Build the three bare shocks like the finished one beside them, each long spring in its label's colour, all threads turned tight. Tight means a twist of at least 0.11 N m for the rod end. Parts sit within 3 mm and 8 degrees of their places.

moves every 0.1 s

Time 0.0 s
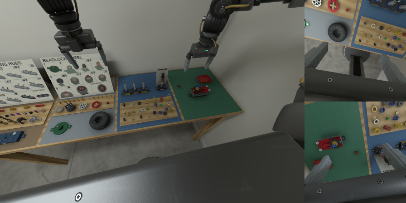C555 R557587367500600500402500479110e599502323 L432567344500600500598500521110e401492290

hold
R500497500 L500497500
R500491500e500491500 L500491500e500491500
R500482500e500482500 L500482500e500482500
R500475499e500476500 L500475499e500476500
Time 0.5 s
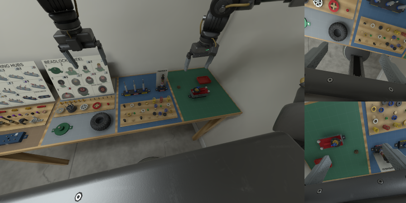C555 R557586367500600500402500479110e599503323 L432567345500600500598500521110e401493290

R500472499e500475499 L500472499e501475499
R500473499e500475499 L500473499e501475499
R500476500e500477500 L500477499e500477500
R500480500e500478501 L500480500e499478500
R500485500e500482502 L500485501e498482502
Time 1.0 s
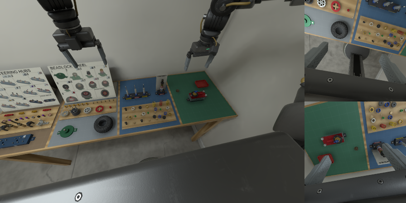C555 R557586367500600500402500479110e599503323 L432566345500600500598500521110e401492290

hold
hold
hold
hold
hold
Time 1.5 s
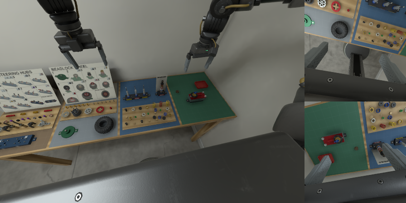C555 R557587366500600500402500479110e599502323 L432567345500600500598500521110e401492290

L500499499 B500500501
B499500508
B498500519
R498499500 L498500499 B496500534
B494500546
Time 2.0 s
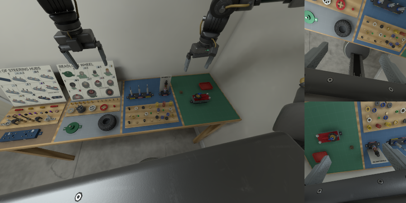C555 R557587367500600500402500479110e600502321 L431567344500600500598500521110e401492292

R496499500 B493500558
B492500566
R498499499 L498499498 B492499574
B491499577
B491499580
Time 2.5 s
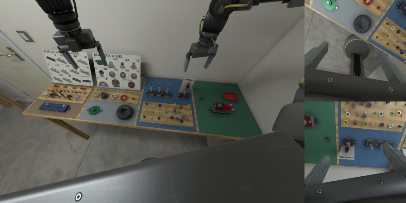C555 R557587367500600500402500479110e601502321 L431567344500600500598500521110e402492293

B490499579
B491499576
B491499572
B492499566
B493500556
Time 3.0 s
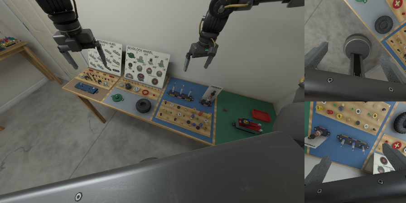C555 R557586367500600500402500479110e601502322 L431567344500600500598500521110e402492293

L502500500 B495500544
B496500532
R503501500 L503500501 B498500519
hold
R503500500 L502500501
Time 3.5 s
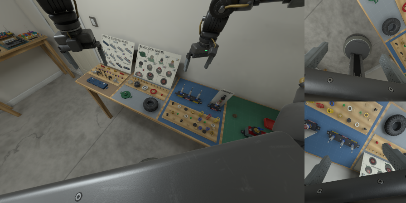C555 R557587367500600500402500479110e599503324 L431567344500600500598500521110e401492291

L502500501
hold
hold
hold
hold
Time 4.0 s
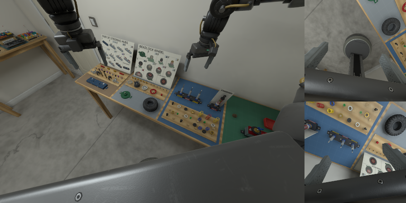C555 R557587367500600500402500479110e599502323 L432567344500600500598500521110e401492291

R501500500500498500500
R503501499500496500500
R505502498500492500500
R506503496501488500500
R508504495501484499500
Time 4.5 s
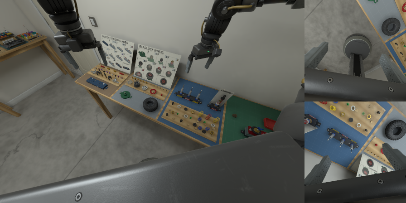C555 R559588366500600501406500466110e601503322 L432567344500600500598500521110e400492290

R510504495501481499500e511506497
R511505494500477499500e513508497
R513507493500474499500e515508496
R514507492501471499500e516507494
R515508491501468499500e518508493
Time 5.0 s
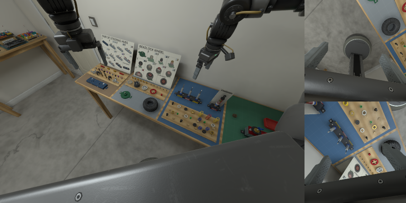C555 R565591362501600502430503428110e607506320 L432567344500600500598500521110e400492290

R516508490501465499500e518508492
R516508490501464498500e518508492
R516508489502462498500e519510491
R516509489502461498500e520511490
R516509489501460497500e519511490
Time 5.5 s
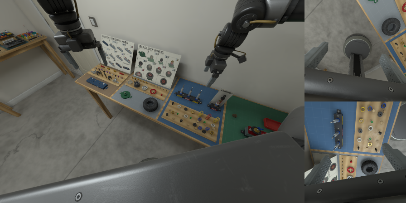C555 R574595357502600506490506401110e618511316 L432567344500600500598500521110e401492291

R515509488501460497500e518511490
R514508488502460497500e518511489
R514508488502460496500e519512488
R513508488502461496500
R512508488502462496500
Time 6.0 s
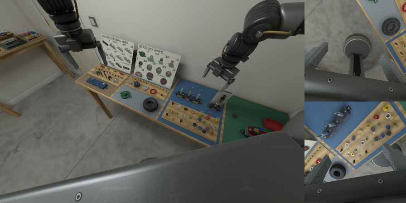C555 R581599352502599510552508415110e627517310 L432567344500600500598500521110e400492291

R511507489502464496500
R510507489502467496500
R509506490502468496500
R507505491502471496500
R506505492502474496500
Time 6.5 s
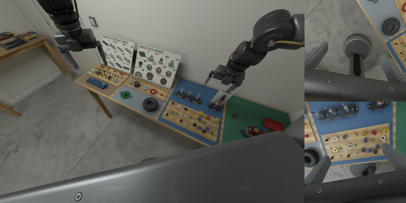C555 R586603346501599516593505463110e634522304 L432567344500600500598500521110e400492291

R505505493501479496500
R505504494501482497500
R503502495501486498500
R502502496501489498500
R501501498500493498500
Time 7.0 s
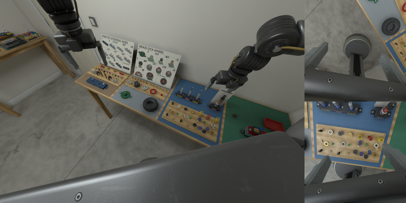C555 R588605344502598518599500490110e637525301 L432567344500600500598500521110e400492291

R501500499500497499500
R500500500500499500500
R500500500
hold
R500500499500500500460
R502509495501499500460
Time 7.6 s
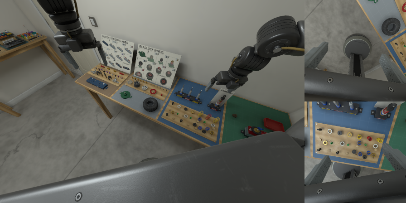C555 R588605343502598518600500492110e637525301 L432567344500600500598500521110e400492290

R506524487503498500460
R510538480505496500460
R513545476507495500460
R513548474507495501461
R512548473507495501500
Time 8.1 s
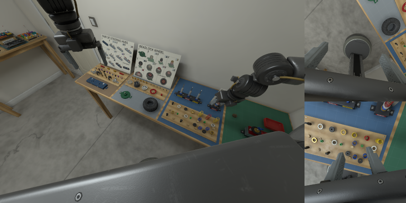C555 R593626333499596527600501499039e645540292 L432567344500600500598500521110e400492290

R511548474507495501500
R511548474507495500500
R512547474507495500500
R512547474507495500500e511515460
R512546476506495501500e508506469
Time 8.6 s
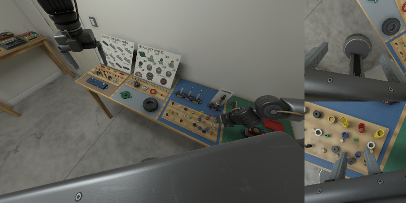C555 R599651319497592538600501508036e653554273 L432567344500600500598500521110e400492291

R513543477506495500500e504503484
R512537480506496500500e500505496
R509529485
R505519491
hold
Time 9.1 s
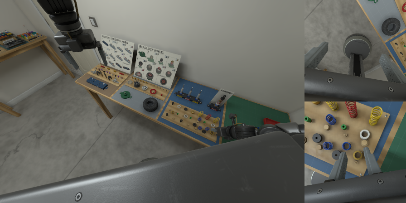C555 R604666311495590543599500512036e653556272 L432567344500600500598500521110e400492291

hold
hold
hold
R499500500
R499502500
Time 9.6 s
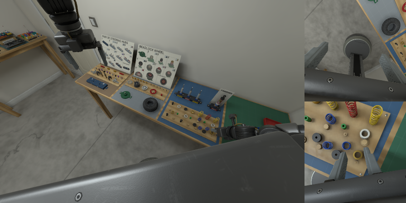C555 R604666311495590543599500512036e653556272 L432567344500600500598500521110e400492291

R500513499
R500525499e492515523
R500528499e491520522
R500523499e493518513
R500513499
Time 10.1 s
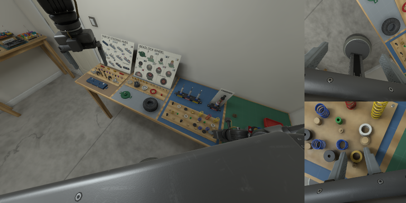C555 R604677310494590543599500512036e650563280 L432567344500600500598500521110e400492290

hold
hold
hold
R500499500500500500483
hold
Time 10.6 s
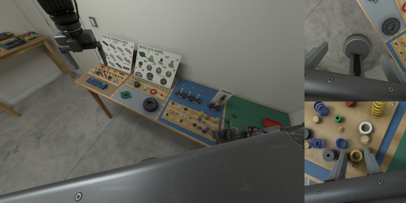C555 R604678311494590543599500512032e650564281 L432567344500600500598500521110e400492291

R500500500
hold
R500497500
R499483501500501500500
R498468506500502500490
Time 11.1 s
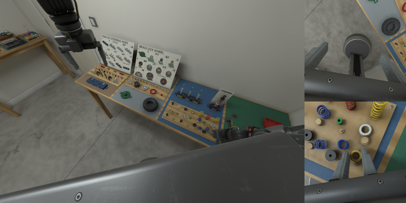C555 R604675311495590543599500512025e651562279 L432567344500600500598500521110e400492290

R495463520500507500500
R492467535500512500500
R490474547500514500500
R489479551499515500500e487506535
R489481553499515499500 L500501502
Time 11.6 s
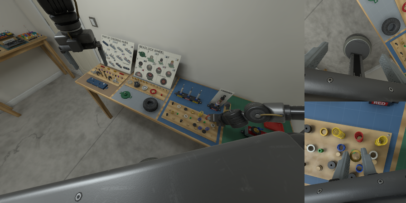C555 R599658331503590543599501490025e650558282 L432567344500600500598500521110e400492291

R490481552500515499500
R490480551500515499500
R489479550500516499500
R488480550500516499500
R488481551500515500500e466492545
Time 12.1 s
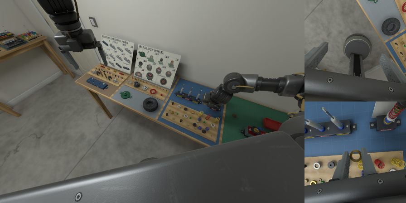C555 R594648357516590541593500464025e637559307 L432567344500600500598500521110e400492291

R488483547499512500500e468489539
R490484542500509500500e472490530
R492488531e480492520
R494491522e488495512
R497495511500500500500
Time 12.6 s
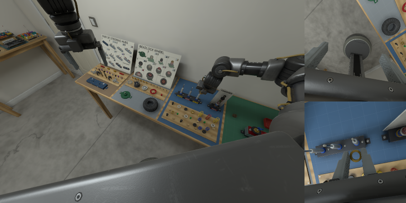C555 R589642374520590539589500454025e625554320 L432567344500600500598500521110e401492291

hold
hold
hold
R507501512
R513504523
R512514522
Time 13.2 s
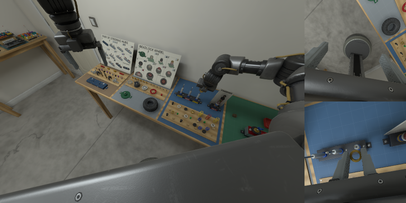C555 R592642379520590538589500454025e624554321 L432567344500600500598500521110e401492291

R507525512
R503531504
R501531500
R499528499
R499527499
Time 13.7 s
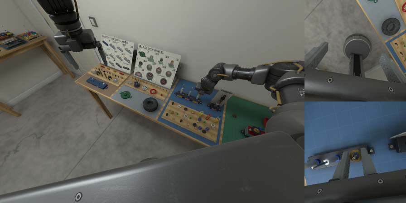C555 R594656382520590538589500454025e621562322 L432567344500600500598500521110e400492291

R500528500
R500531500
R500527500e492513503
R500520499e493509503
R499511499
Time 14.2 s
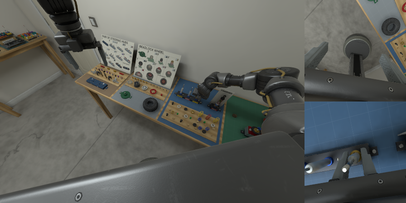C555 R594670382520590539589500454025e618569323 L432567344500600500598500521110e400492290

R499504499
hold
hold
R500500500500500500512
hold
hold
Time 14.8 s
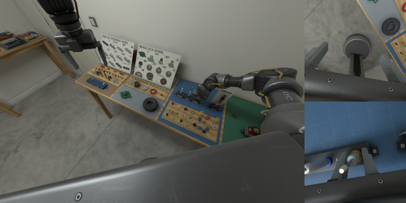C555 R594671382520590539589500454035e617569323 L432567344500600500598500521110e400492291

hold
R498499497
R492496485
R485493471
R480491459
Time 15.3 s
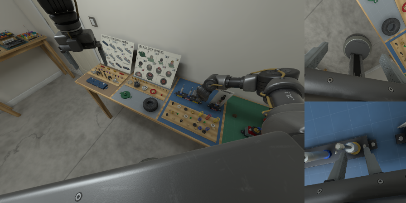C555 R591670376520590539589500454037e619569322 L432567344500600500598500521110e400492290

R478490454
R478491454
R480493457
R484495466e493501505
R488497474
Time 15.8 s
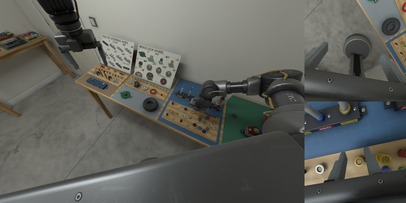C555 R581666355520590540589501454037e620569321 L432567344500600500598500521110e400492291

R494498486
hold
hold
hold
R500514501
